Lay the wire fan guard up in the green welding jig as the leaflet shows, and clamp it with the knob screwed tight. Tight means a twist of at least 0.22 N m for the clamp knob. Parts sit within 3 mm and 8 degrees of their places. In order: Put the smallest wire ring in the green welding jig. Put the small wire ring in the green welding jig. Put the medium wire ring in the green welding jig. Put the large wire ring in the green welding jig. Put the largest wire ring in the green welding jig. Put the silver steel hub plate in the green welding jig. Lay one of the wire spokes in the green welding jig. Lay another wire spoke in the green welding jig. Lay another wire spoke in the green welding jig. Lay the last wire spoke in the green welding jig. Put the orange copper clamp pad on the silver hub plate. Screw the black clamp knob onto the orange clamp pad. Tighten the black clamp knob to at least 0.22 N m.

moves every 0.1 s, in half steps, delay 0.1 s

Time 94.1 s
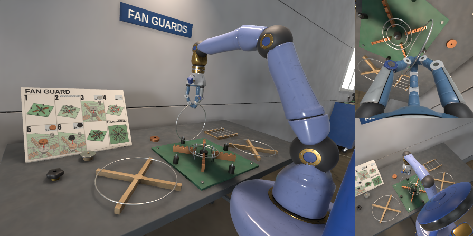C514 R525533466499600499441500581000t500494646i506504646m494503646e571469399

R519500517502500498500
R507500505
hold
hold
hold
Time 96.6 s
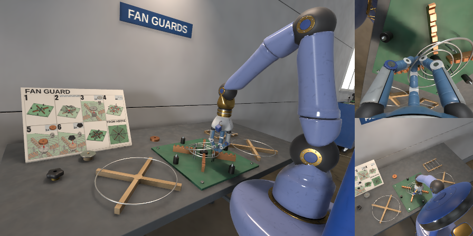C514 R553575436500600500441501581000t500494646i506504646m494504646e587460384

R506540491
R505532493
R503518495
hold
hold
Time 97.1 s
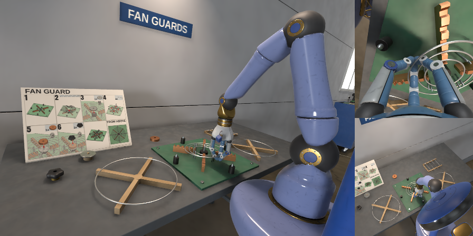C514 R554583434500600500441501581000t500494646i506504646m494504646e583461387

hold
R498500502t500508495i490494493m512493492
R497500505t500501498i497498497m503498497
Rt500492500i506503500m494503500
Rt500490501i509505501m491505501
Rt500491501m492505501
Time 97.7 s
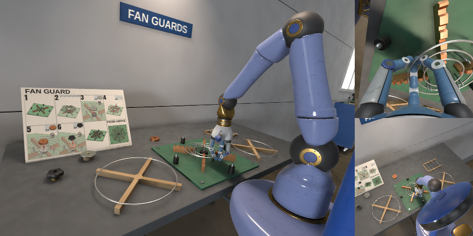C514 R554583435500600500441501581004t500490646i508505645m492505646e583461388

hold
hold
hold
R500482500
R501462504
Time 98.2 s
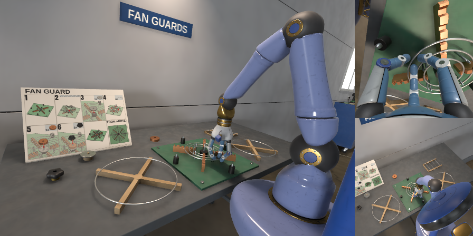C514 R554583435500600500441501581019t500482647i515509647m485509647e583461388

R509442515
R518434531t500498500i502501500m498501500
R533450559t500497500i503502500m497501500
R545474579
R551492593
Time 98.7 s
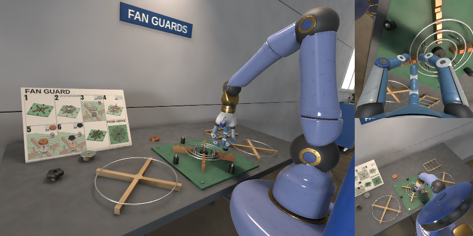C514 R559570444500600500441500581023t500480647i517510647m483510647e588460384

R553498594500500500500
R551502593
R551502593
R551502593
R553500592
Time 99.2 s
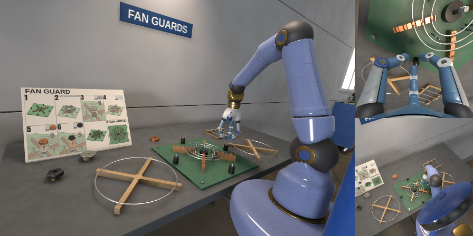C514 R572569468500600499441501581025t500479647i518511647m482510647e584464398

R553500592
R553500592
R551502593
R551502593
R553502592
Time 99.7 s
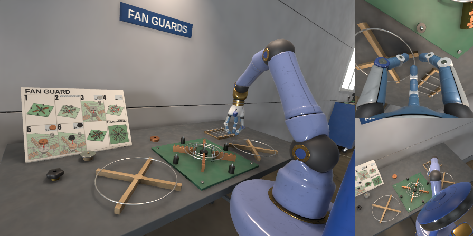C514 R586569492500600499441501581025t500479647i518511647m482510647e585474416

R553504592
R548520585
R539536572
R524542546e508552543
R512538524e500532524
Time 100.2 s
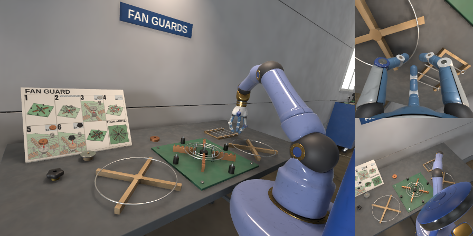C514 R598574514500600499441501581025t500479647i518511647m482510647e590490435

R502524510
hold
R500500500
hold
hold
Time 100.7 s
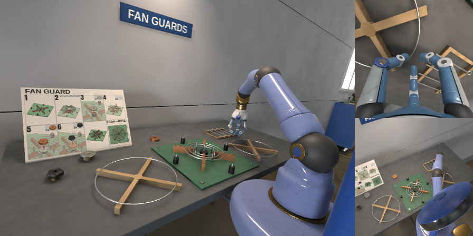C514 R599578516501600500441501581025t500479647i518511647m482510647e590495438

R500514498500502502500
R502528498
R502540498
R500540500
R500536498
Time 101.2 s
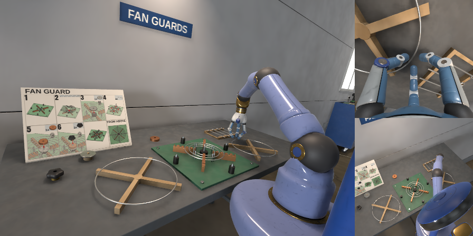C514 R599585515500600500442500581025t500479647i518511647m482510647e590496439

R500530498
R500518500
hold
hold
Rt500503500i497498500m503499500
Rt500506500i496497500m505498500
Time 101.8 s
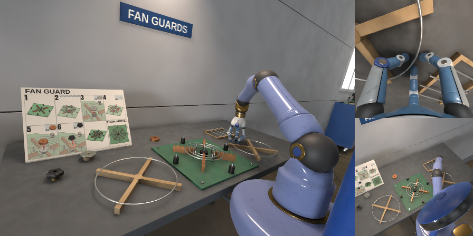C514 R599590515500600500442500581025t500480647i518511647m482510647e590498440

Ri496497500
Rt500506500i495497500m505497500
Rt500505500i495497500m505497500
Rt500505500i495497500m505497500
Rt500506500i495497500m505497500
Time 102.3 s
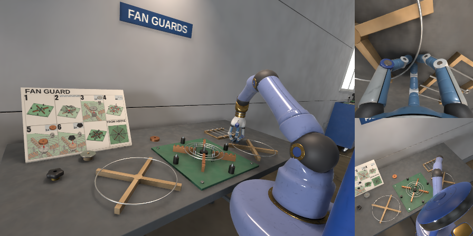C514 R599590515500600500442500581009t500488647i512506647m489507647e590498440

Rt500506500i495497500m505497500
Rt500505500i495497500m505497500
Rt500503499i497499499m503498499
Rt500506497i493496496m507496496
Ri493496496
Rt500506497
R500496498t500509496i489494494m511493494
R502482498t500513493i484491490m516491490
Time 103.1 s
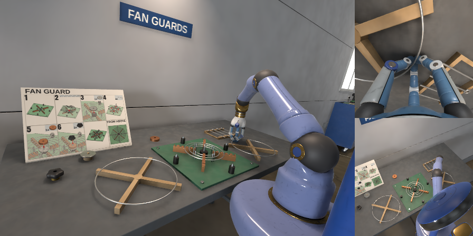C514 R599590515500600500442500581000t500493647i507504647m494504647e590498440

R505460495t500513493
R508434490m515491490
R511416484
R516406475
R523406468
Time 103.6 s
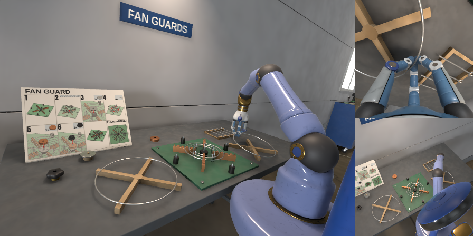C514 R601577513500600500442500581000t500495647i506503647m494504647e591492436

R530412460
R534416453
R541422446
R544428439
R547436435
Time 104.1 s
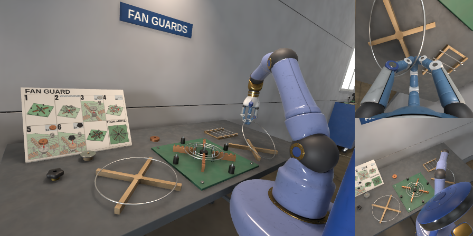C514 R609555502500600501442499581000t500495647i506504647m494504647e595478423

R551444430
R554452425
R555460423
R557470421
R557476421
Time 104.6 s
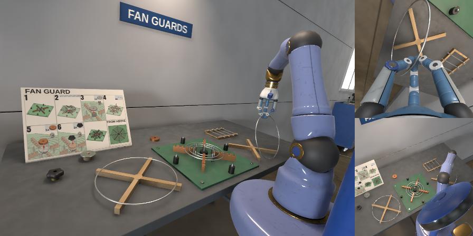C514 R622541484500600501442499581000t500495647i506504647m494504647e599466407

R547468435
R531452456
R512434476
R494424487
R460438481
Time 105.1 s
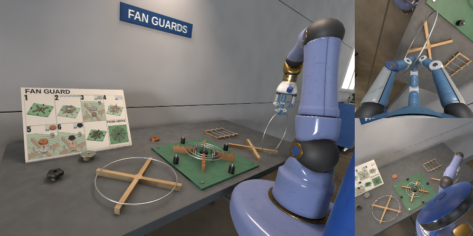C514 R632530470500600501442499581000t500495647i506504647m494504647e602461394

R429462468
R409482455
R402494450
R400502451
R400502451
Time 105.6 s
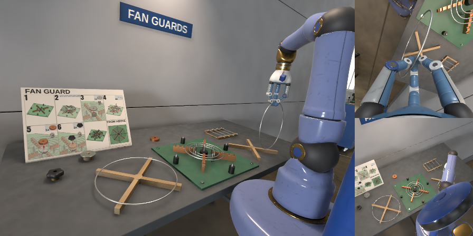C514 R614521461500600500442500581000t500495647i506504647m494504647e601458380

R400502451
R400502451
R400502453
R398502451
R398504451
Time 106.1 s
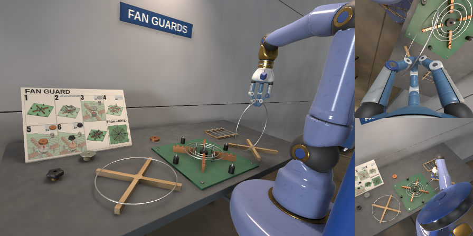C514 R588521448500600500442500581000t500495647i506504647m494504647e602458368

R400504453
R402502452
R409502455500500500500
R429502466
R449502476
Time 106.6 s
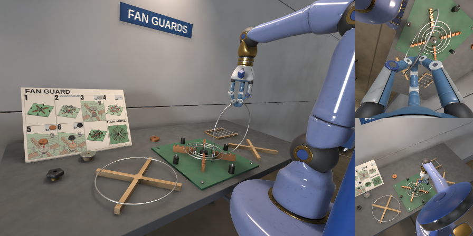C514 R565522436500600500442500581000t500495647i506504647m494504647e602458364

R474500488
hold
hold
R500500500
hold
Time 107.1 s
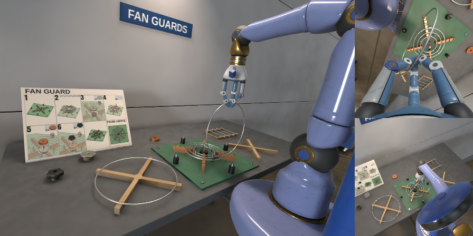C514 R556522432500600500442500581000t500495647i506504647m494504647e602458365

hold
hold
R500516500
R500534500
R500548500
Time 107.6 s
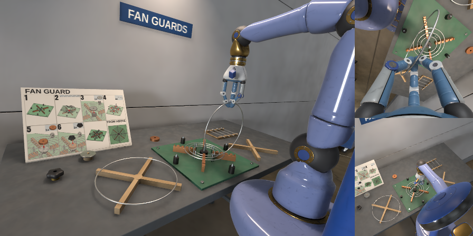C514 R556524432500600500442500581000t500495647i506504647m494504647e602458365

R496550503
R487544517
R474534535
R459526556
R449520570
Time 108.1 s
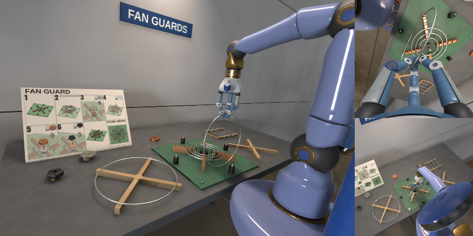C514 R553535436500600500442500581000t500495647i506504647m494504647e599457370

R446524575
R448530572
R448538572
R449546570
R455554565
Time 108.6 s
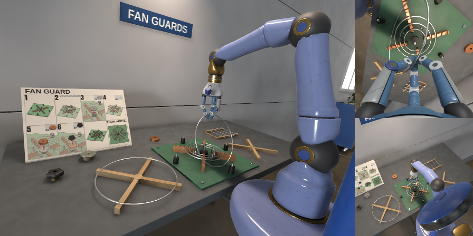C514 R541541452500600499442501581000t500495647i506504647m495504647e586462390

R458558560
R461564554
R464572549
R471574542
R476572535
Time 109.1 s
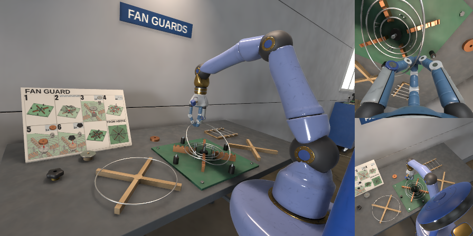C514 R530557468501600499442501581000t500495647i506504647m494504647e575471408

R482568525
R487562519
R490554514
R494546509
R495540507
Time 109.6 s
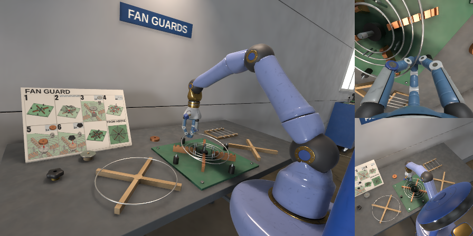C514 R524576476500600500442501581000t500495647i506504647m494504647e568480417

R497534505
R499520504
hold
hold
hold
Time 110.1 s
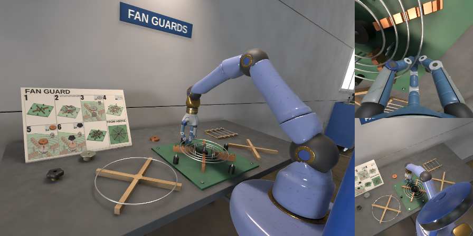C514 R523583477500600500442500581000t500494647i506504647m494504647e567483419

R498500500i485491490
R498500502t500507495i490494493m510494493
Rt500497498i500500497m499500497
Rt500490499i507504499m492504499
Rt500491500i508505500m492504500
Rt500493501
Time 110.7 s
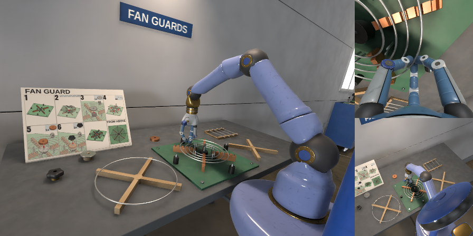C514 R523583477500600500442500581006t500488646i509505645m491505646e566483419

hold
hold
R500480500
R497460496
R481438485
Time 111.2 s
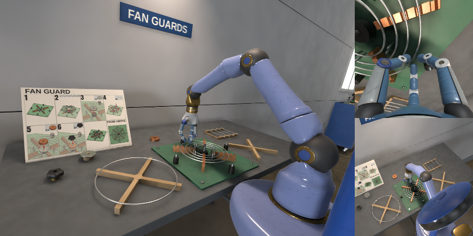C514 R523581477500600500442500581017t500484647i514508647m486508647e567483419

R460434470t500497500i502501500m497502500
R437454452t500496500i503502500m496502500
R420480439
R413496430i502501500
R410500429
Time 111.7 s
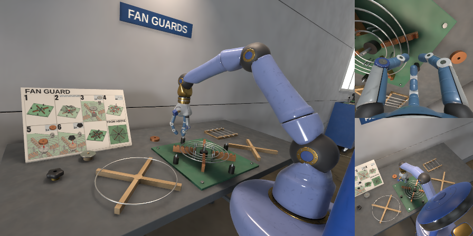C514 R509570466500600500442500581024t500480647i517510647m483510647e564479412

R411500431
R413502430
R413502430
R413502430
R411500431
